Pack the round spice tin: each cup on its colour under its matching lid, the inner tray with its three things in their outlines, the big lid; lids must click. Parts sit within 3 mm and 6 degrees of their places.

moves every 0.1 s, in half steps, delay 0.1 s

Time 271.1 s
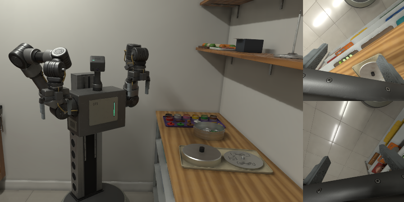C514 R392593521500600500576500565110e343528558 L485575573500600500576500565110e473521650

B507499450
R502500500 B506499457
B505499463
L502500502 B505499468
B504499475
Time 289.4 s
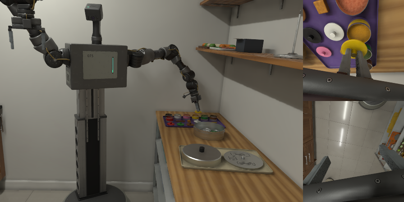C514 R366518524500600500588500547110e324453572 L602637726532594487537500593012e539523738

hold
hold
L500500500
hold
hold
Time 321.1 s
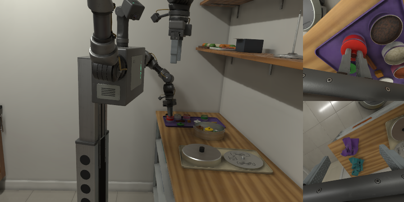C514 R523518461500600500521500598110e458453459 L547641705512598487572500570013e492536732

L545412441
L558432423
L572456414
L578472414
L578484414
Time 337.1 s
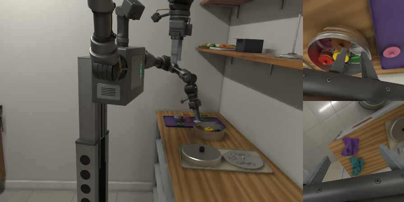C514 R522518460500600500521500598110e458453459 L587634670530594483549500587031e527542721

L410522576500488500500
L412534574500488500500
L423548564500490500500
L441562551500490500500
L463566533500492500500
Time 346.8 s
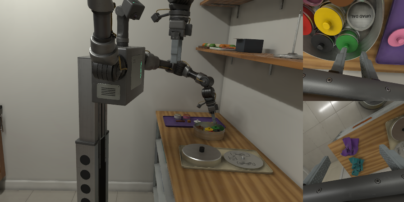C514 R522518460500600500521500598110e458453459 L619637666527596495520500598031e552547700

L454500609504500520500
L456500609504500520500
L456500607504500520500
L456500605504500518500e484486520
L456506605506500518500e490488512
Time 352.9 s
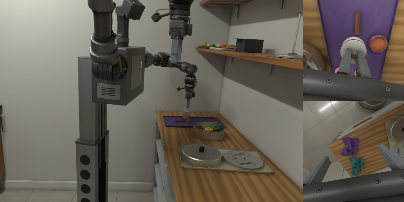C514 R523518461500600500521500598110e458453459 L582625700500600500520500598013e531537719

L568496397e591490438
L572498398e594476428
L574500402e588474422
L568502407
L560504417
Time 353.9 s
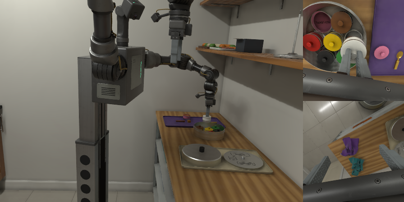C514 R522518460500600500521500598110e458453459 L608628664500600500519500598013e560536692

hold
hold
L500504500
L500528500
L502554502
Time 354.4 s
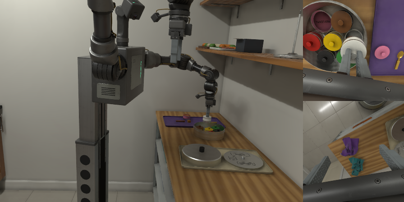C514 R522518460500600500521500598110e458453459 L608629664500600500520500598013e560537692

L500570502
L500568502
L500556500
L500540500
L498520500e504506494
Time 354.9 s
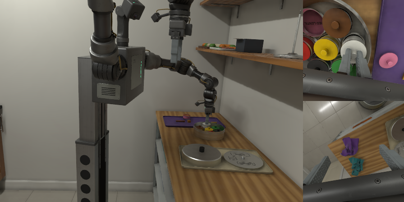C514 R522518461500600500521500598110e458453459 L608644664500600500520500598013e561546689

hold
hold
hold
L500502500500500500517
hold
hold
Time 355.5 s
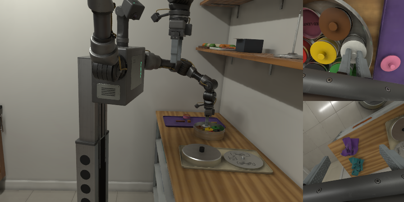C514 R522518460500600500521500598110e458453459 L608646664500600500519500598013e561545689

hold
hold
hold
L500498498
L500476498
L504450504
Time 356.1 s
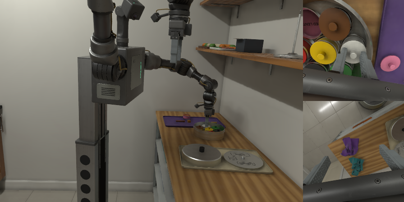C514 R522518460500600500521500598110e458453459 L607645664500600500520500598030e561545689

L513432528
L525434557
L536460581
L542494595
L542532595
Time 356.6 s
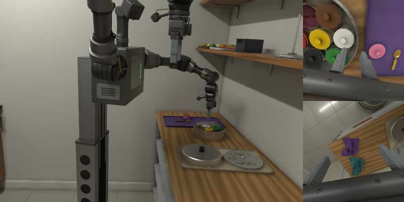C514 R522518460500600500521500598110e458453459 L613633675500600500520500598030e560539692

L540556585
L529574559
L517580534
L506570512
L502552504e509542466
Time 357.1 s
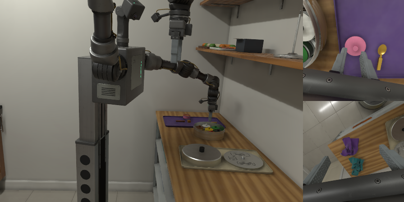C514 R522518460500600500521500598110e458453459 L620648691500600500520500598030e565553679

L500530502e504520484
hold
hold
hold
L500500500500500500470
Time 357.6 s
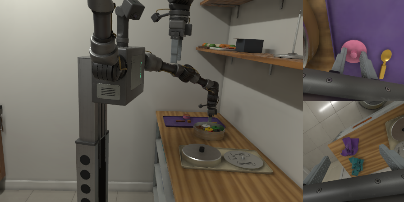C514 R522518461500600500521500598110e458453459 L620653692500600500520500598030e566555677

hold
hold
hold
hold
hold
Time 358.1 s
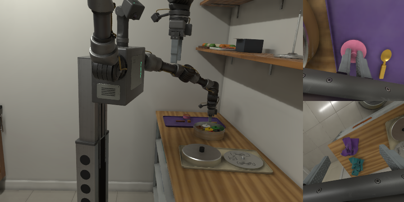C514 R522518460500600500521500598110e458453459 L620653692500600500520500598013e566555677

L498496500
L496476502
L490452508
L471436525
L451436545
L435448561
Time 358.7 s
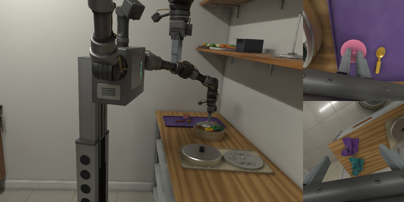C514 R522518460500600500521500598110e458453459 L617644695500600500520499598013e560545691

L424462568
L420476572
L420484572
L420490570e429482566
L420494570e429484558
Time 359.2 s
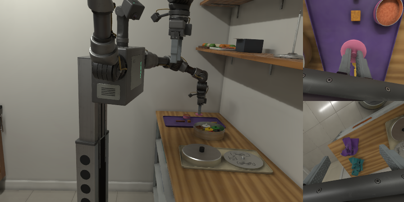C514 R522518461500600500521500598110e458454459 L598636712500600500520500598013e542539711

L427498564
L435502559
L453510543
L469516529
L486514514
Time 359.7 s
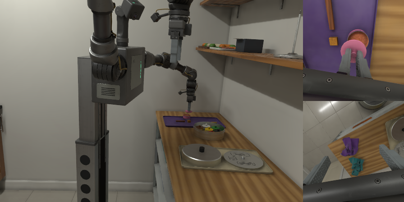C514 R522518461500600500521500598110e458453459 L583637725500600500520500598013e529538720

hold
L500500500
hold
hold
L500514500
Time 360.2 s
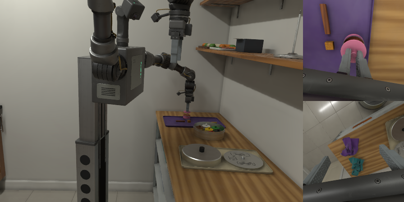C514 R522518460500600500521500598110e458453459 L582638727500600500520500598013e529538720

L500530500
L500536500
L500532500
L500536500
L500538500
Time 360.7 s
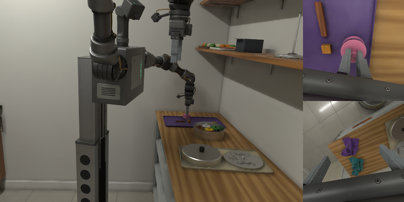C514 R522518460500600500521500598110e458453459 L582645727500600500519500598013e531541719

L500536500
hold
hold
hold
hold
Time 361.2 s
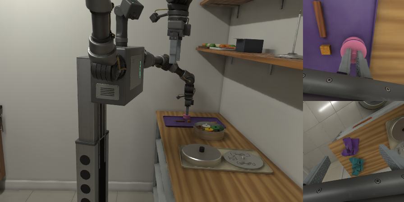C514 R521518460500600500521500598110e458453459 L582646727501600501519499598013e532542718

L500504500
L500474496
L504436478
L507408452
L508412420e496464506
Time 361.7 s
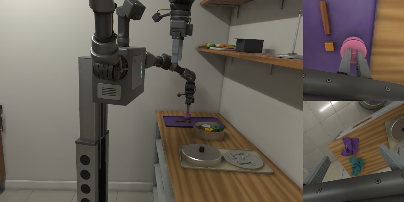C514 R523518461500600500521500598110e458453459 L583637723500600500520500598013e528538721

L510432398
L516458388
L519474386
L519486384
L519488382
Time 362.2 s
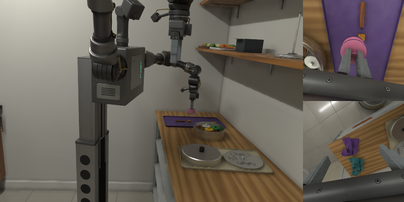C514 R522518460500600500521500598110e458453459 L586626699500600500520500598013e532534719

Re500500502 L515492380e561494455
L517494376
L517496378
L519500380
L519500382
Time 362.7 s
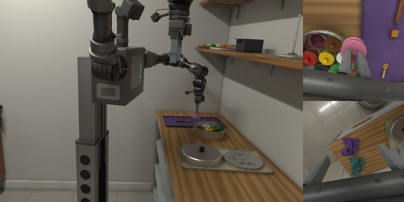C514 R522518460500600500521500598110e458453459 L591624666500600500519500598013e550534705

L517502384e566494427
L514502388e562484423
L512504400e552486423
L510514426
L507522454
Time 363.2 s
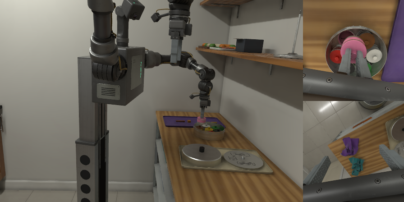C514 R522518460500600500521500598110e458453459 L594626641500600500520500598013e563532687

L502518480
hold
hold
hold
hold
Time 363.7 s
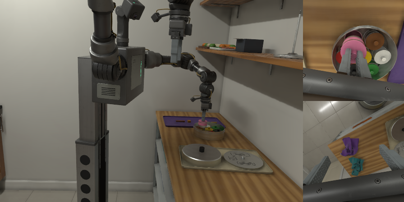C514 R522518461500600500521500598110e458453459 L594628638500600500519500598013e565534684

hold
hold
hold
L502528502
L502556502
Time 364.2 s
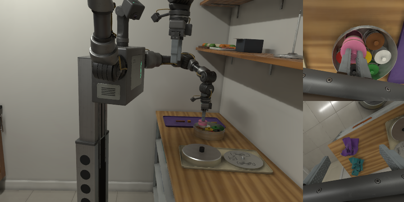C514 R522518461500600500521500598110e458453459 L595628638500600500520500598013e565534684

L502574502
L502570500
L500558500
L498542500
L498522500
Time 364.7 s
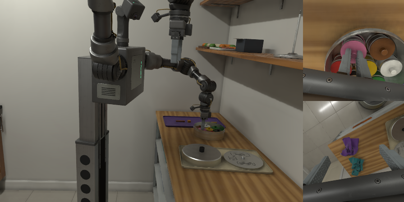C514 R522518461500600500521500598110e458453459 L595645638500600500520500598013e566544681

hold
hold
hold
L500502500500500502517
hold
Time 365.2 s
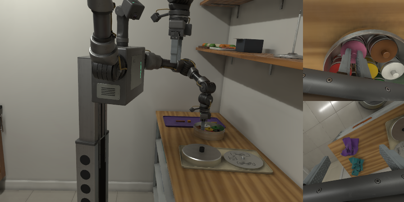C514 R522518460500600500521500598110e458453459 L595646638500600500520500598013e566545681

hold
hold
L498498500500502500500
L498476498500508500500e502476502
L496450492500516500500
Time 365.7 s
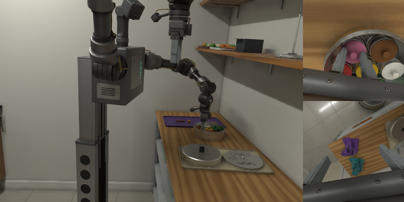C514 R522518460500600500521500598110e458453459 L595646638500600500520500598030e566545681

L491424476500526500500
L483414460500534500500
L479412446500538500500
L475418439502538502500e517444466
L473422435502538502500e519430452
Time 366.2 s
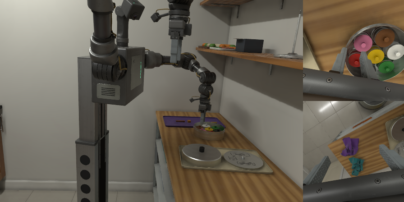C514 R522518460500600500521500598110e458453459 L591627630500600500544500590030e567534680

L473426433500538502500e515428452
L472426429500540500500e513434448
L470428429500540500500e509428442
L472426427500540500500e507426438
L472430429500538502500e503436442
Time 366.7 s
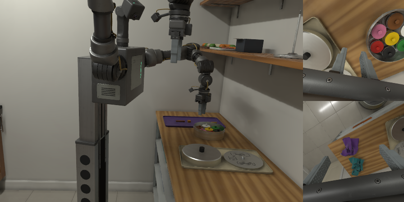C514 R522518461500600500521500598110e458453459 L584607611500600500574499568030e571513665

L474432431500536502500
L475440439500534500500
L479454452500526500500
L483470464500520500500e497468466
L490484480e496476478
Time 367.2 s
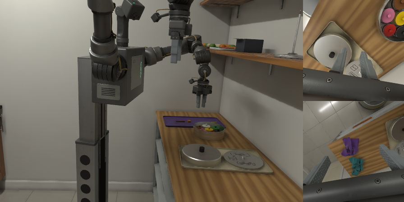C514 R522518460500600500521500598110e458453459 L578594598500600500588500548030e571504655

L498494494500504502500e496486492
hold
hold
hold
hold
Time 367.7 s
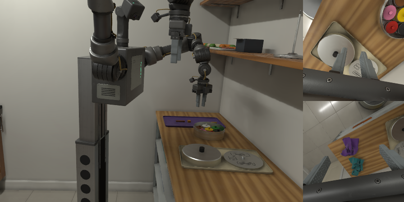C514 R522518461500600500521500598110e458453459 L578593596499600500589500545030e570501652

L498502500
R498508500e500508500 L498508500e500510500
R500522500e500522500 L500522500e500522500
R500540500e500538498 L500540500e500538500
R502552500e500548494 L502552500e502550500
R500556500e500552492 L500556500e502554500
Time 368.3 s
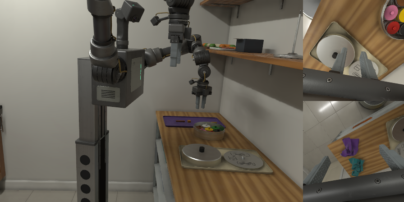C514 R522524460500600500521500598110e458460459 L578598596499600500589500545030e570508652

R500552500e500548496 L500552500e502550500
R500546500e500546500 L500546500e500546500
R500546500e500546500 L500546500e500546500
R500544500e500546500 L500544500e500546502
R500544500e500546500 L500546500e500546502
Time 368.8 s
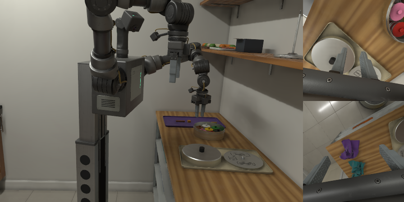C514 R522535460500600500521500598110e458469458 L578610596499600500589500545030e571517652

R500540500e500544504 L500542500e498542502
R500530500e500538510 L500530500e496534502
R498516502e500520510 L500514500
R498504502
hold
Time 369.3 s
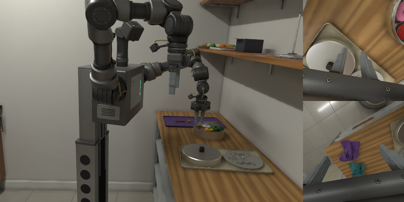C514 R522544460500600500521500598110e458479460 L578618596499600500589500545030e570526652

hold
hold
L500500500
L498500500500524500506
L498500502500568500500
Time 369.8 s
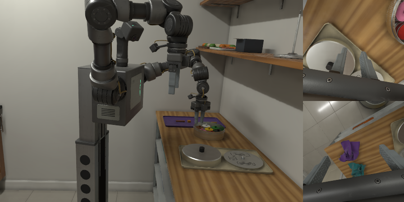C514 R522543460500600500521500598110e458479459 L578618596499600500590500544030e570526652

L500500500498604500500
L500500500498618500500e494484496
L500500500500620500500
L500500500500620500500
L508498494500602500500
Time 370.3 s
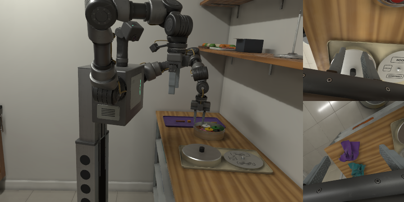C514 R522543460500600500521500598110e458479459 L578618596500600500591500459036e569524652

L520496484502564498500
L539502471506538494500
L557516457506532492500e508502430
L569528450506534490500
L573532448506536490500
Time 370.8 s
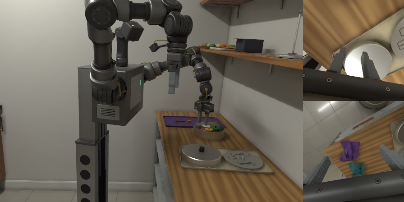C514 R522543461500600500521500598110e458479459 L586620590504600503560500420036e570524639

L573534448506536488500
L571534450504536488500
L573532450504536486500
L573532448504536486500
L573534446502536486500e501544440
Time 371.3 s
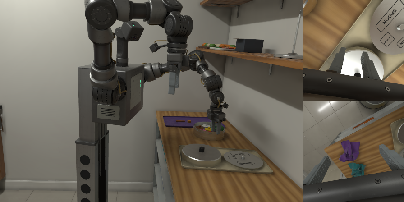C514 R522543461500600500521500598110e458479459 L604628577514599505533500406036e571531621

L571534448502536486500e503554450
L571534450500538486500e503558452
L573532450500538486500e499556452
L573534450500536488500e497566456
L571538448498536488500e493568450
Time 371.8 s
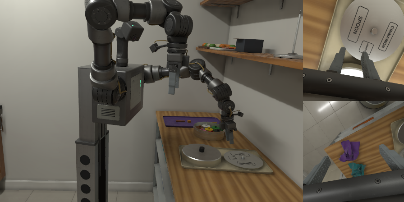C514 R522543461500600500521500598110e458479459 L622636565526597501501500400036e571545609

L563546453498534488500e493576458
L555554459496534486500
L541556473496526490500
L522550486498514494500e490556482
L508536496e494540490
